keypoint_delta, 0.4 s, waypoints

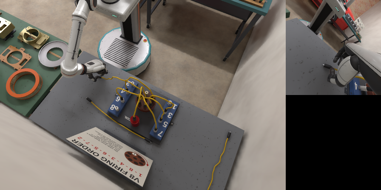R -304 1087 575, 18 98 -13, 57 0 82, 13, tips 25 42 155, 24 91 157, 9 62 105, -14 57 94, -30 55 84. Base. Camera 1129, -1 93 37, 100 1 0

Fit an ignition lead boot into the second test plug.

R502530496499499499500499498t499499500i500500500m500500500r500500499l500500500 B500500500
